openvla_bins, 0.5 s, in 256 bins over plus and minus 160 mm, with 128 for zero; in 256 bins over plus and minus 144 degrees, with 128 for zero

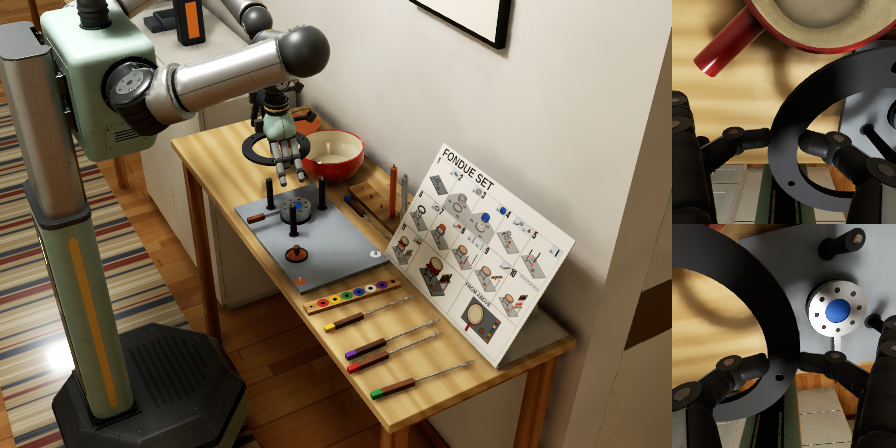R -139 -153 1917, 1 80 60, 39 55 -74, 21, tips 0 -21 130, 23 89 140, 0 18 131, -23 89 140. L -171 -240 2037, 0 81 59, 40 54 -74, 20, tips 0 21 129, 23 -87 141, 0 -17 131, -23 -78 145. Base. Camera 1135, -1 -81 -59

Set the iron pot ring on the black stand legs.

158 174 65 128 128 128 13 128 128 128 128 128 128 128 128 128 128 128 128 158 173 65 128 128 128 11 128 128 128 128 128 128 128 128 128 128 128 128 128 128 128
